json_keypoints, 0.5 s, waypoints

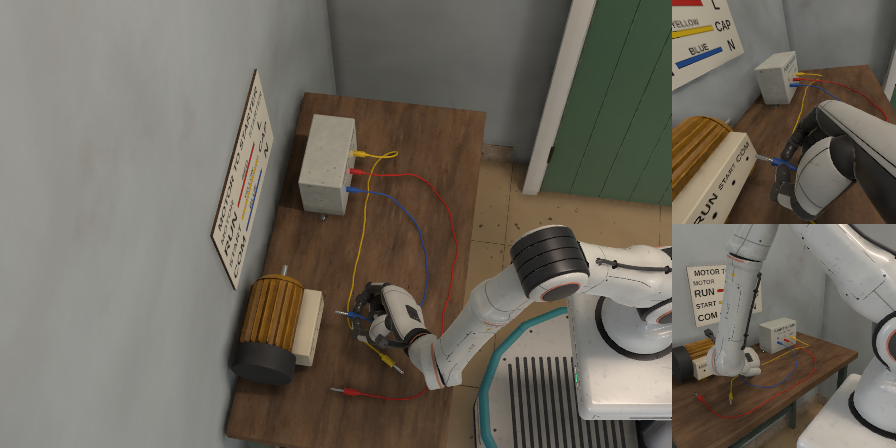R 635 -55 62, 71 -11 -70, -15 -99 0, 0, tips 24 51 154, 26 80 156, 9 62 93, -14 60 83, -30 58 75. Base. Camera 550 620 1848, 6 -45 -89, -100 -2 -6
{"arm": {"points": [550.0, -42.1, 145.6, 636.3, -45.1, 61.7, 633.3, -64.9, 61.6], "thumb": [24.1, 51.5, 154.0], "index": [25.9, 79.5, 156.3], "middle": [9.0, 62.3, 93.2], "ring": [-14.0, 59.7, 83.4], "little": [-30.3, 58.3, 75.5]}, "base": [0.0, 0.0, 0.000]}

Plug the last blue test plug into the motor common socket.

{"arm": {"points": [587.1, -51.7, 155.1, 645.9, -53.9, 50.0, 641.9, -73.6, 50.1], "thumb": [24.4, 55.2, 152.3], "index": [26.5, 75.5, 154.3], "middle": [9.0, 62.5, 93.5], "ring": [-14.2, 60.0, 82.6], "little": [-30.1, 58.0, 74.9]}, "base": [0.1, 0.0, 0.000]}
